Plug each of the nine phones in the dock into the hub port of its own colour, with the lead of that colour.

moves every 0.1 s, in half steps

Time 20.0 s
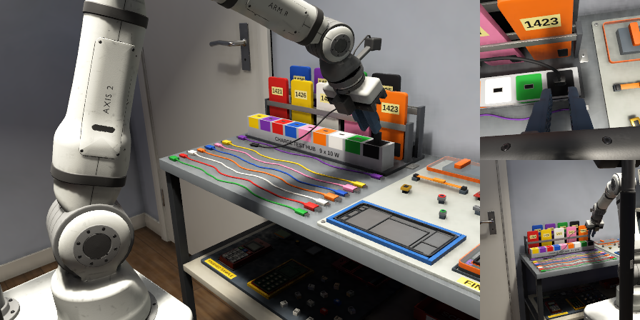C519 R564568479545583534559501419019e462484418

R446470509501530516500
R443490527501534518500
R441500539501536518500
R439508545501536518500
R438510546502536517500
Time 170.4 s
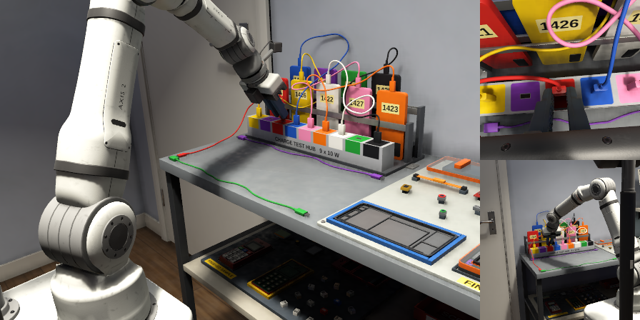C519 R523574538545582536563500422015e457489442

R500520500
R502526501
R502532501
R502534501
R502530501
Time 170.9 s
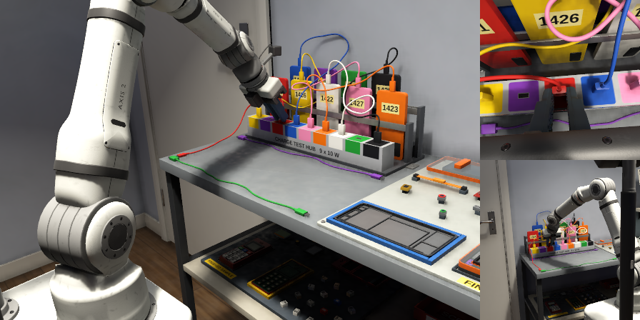C519 R523576538546581537563500422015e457489442

R502528501
R502518501
R500506500
R500500500
R500498500
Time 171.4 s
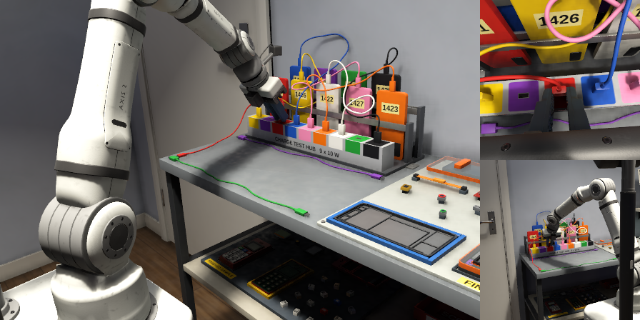C519 R523576538545582537563500422015e457489442

hold
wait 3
R500496500
hold
hold
R500496500501500498513
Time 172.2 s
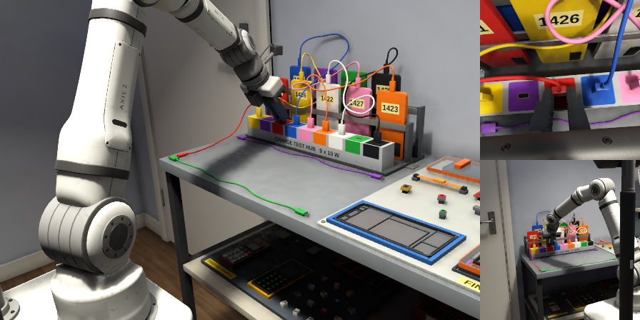C519 R523576538544582536563500422015e457489442

hold
hold
hold
hold
hold
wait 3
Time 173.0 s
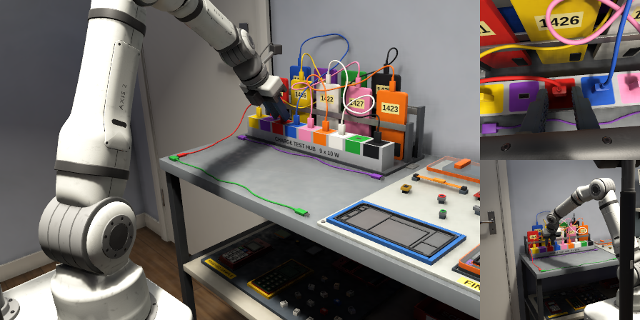C519 R523575538545582536563500422028e457489442

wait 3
R495490494500500500492
R488478489499500502500
R476458482495500506500
R467446478492500511500
R457452478486502519500
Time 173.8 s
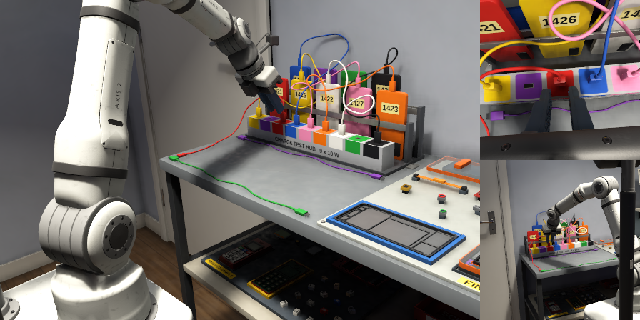C519 R519568535541585534563500422020e454487438

R452468484481502526500
R448492493476500532500
R444504498475500534500
R443510503475502534500
R443512503476502532500
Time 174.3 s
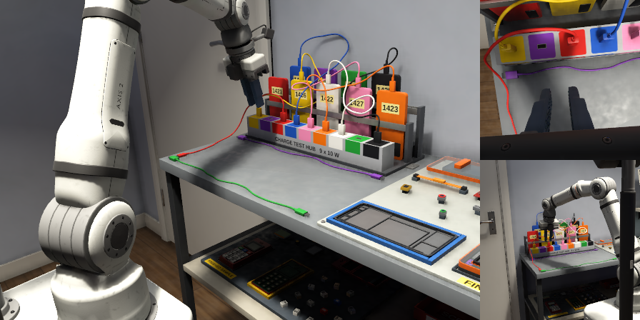C519 R505565533518597516562501421020e455489442

R446512499476502532500
R446510499476502532500
R446512502476502532500
R446512502476500532500
R446516499475500534500
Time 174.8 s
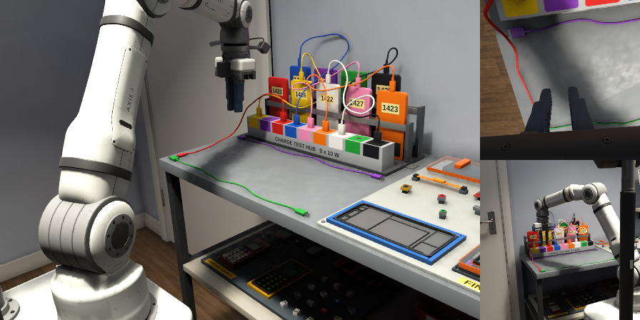C519 R491568533490599495560502420020e459495453

R447518498475502534500
R448522499476502532500
R448522499476502532500
R448522499476502532500
R450524497476502532500
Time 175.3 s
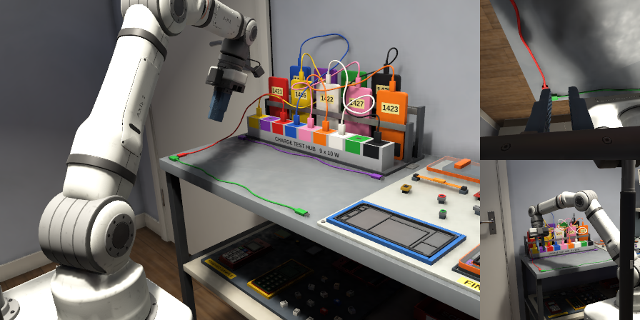C519 R479573533465591476559502419020e463504464

R450524497476502532500
R450524497475502534500
R453526500476502532500
R460530500477502531500
R476534502481502526500
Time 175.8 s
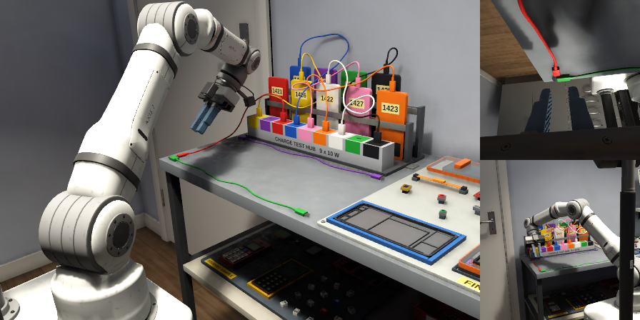C519 R466580533440568459557501418020e467514475

R492536507483500522500
R501526506489500514500
R502516504494500508500
hold
hold
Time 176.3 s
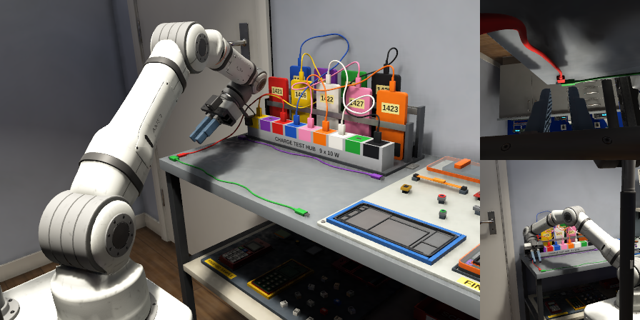C519 R465586534433557453557500418020e470522481

hold
hold
R490504493500502500500
R479508482
R466510472500502500500
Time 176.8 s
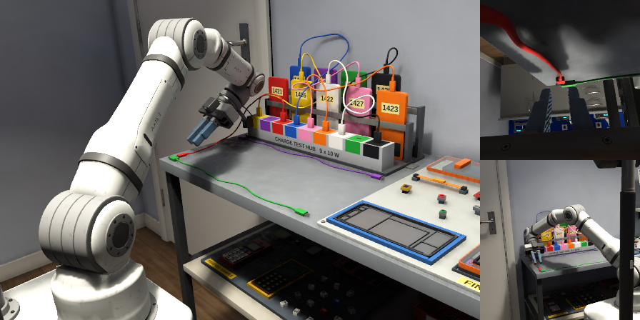C519 R462587531432557454556500417020e469521479

R461514471501502498500
R468520476
R479522484500502500500
R490518493
R495510496
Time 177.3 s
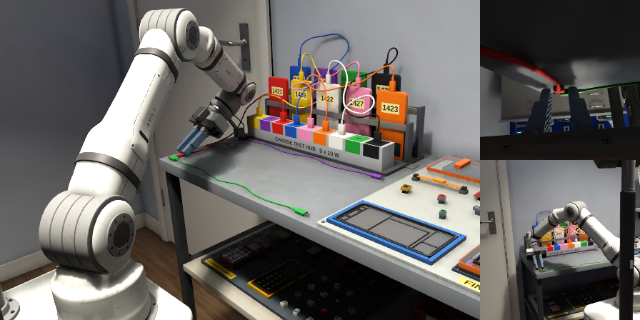C519 R456592527432557455555500417020e466516477

hold
hold
R500500500500500500480
hold
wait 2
R500500500
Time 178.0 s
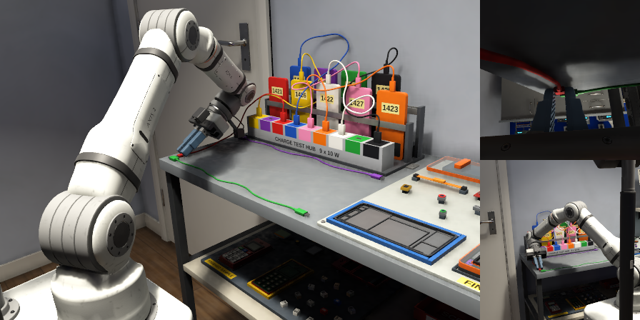C519 R456592527432557455555500417011e466516477

hold
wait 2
R502492501501500498500
R503480502504500495500
R511460506508500489500
R523444509514498481500
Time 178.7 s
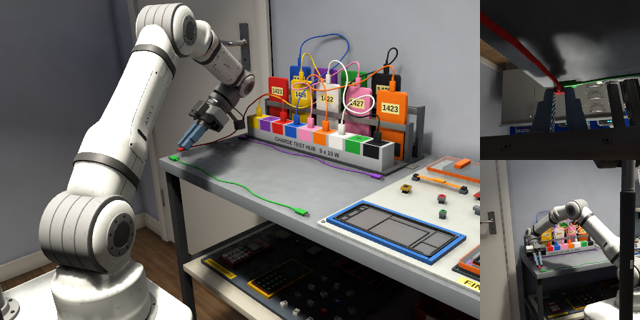C519 R458587528435562457555501417011e465514475

R535432516520498473500
R543428519523498469500
R544426521524498468500
R546426522524498468500
R548428523523498465500
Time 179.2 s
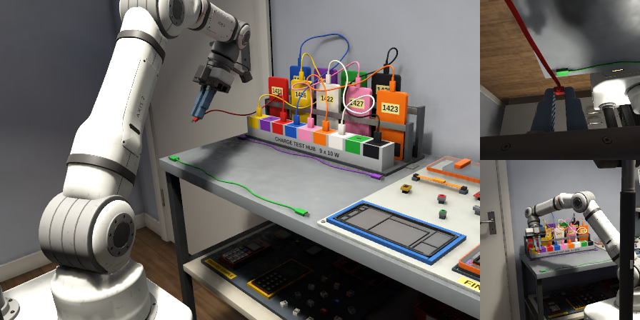C519 R468570532453583470557502418011e461504466

R551432525523498465500
R556438529525498466500
R561446533525498466500
R564450535525498466500
R564452535525496466500
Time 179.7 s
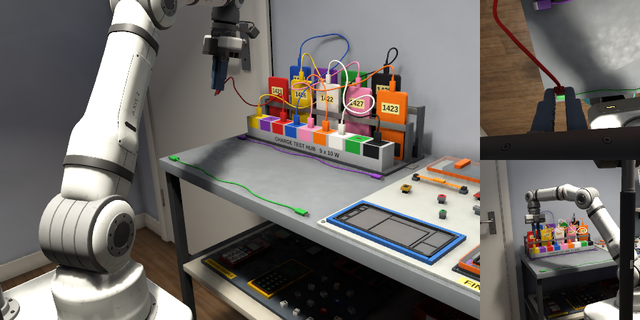C519 R484553541484598491559502419011e459499460

R565452536525496466500
R565454536525498466500
R566456539525498466500
R567456537525498466500
R569466538525498466500
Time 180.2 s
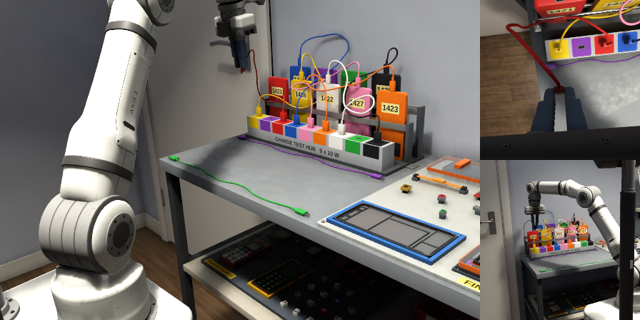C519 R501542550513598512561502421011e459498458

R571478542525498466500
R571490545525498466500
R571498545524498468500
R565510541523498469500
R555522536519498474500
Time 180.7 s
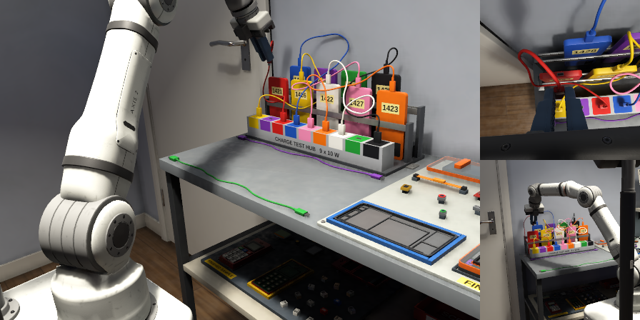C519 R518541561538587532563500422011e459498457

R537532527514500481500
R522534517508500489500
R508522509505500494500
R503510502
R500504500
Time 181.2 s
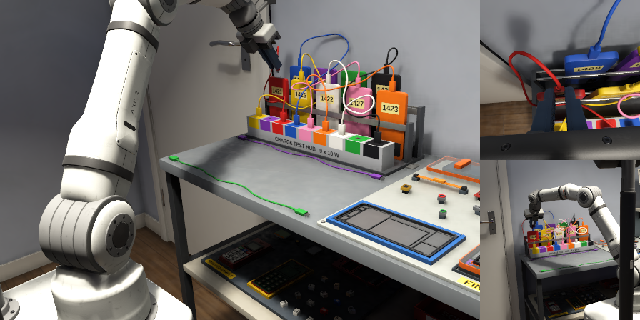C519 R522546564545582537563500422011e460498458

hold
hold
R500506500
R500512500
R498514499
R498512499
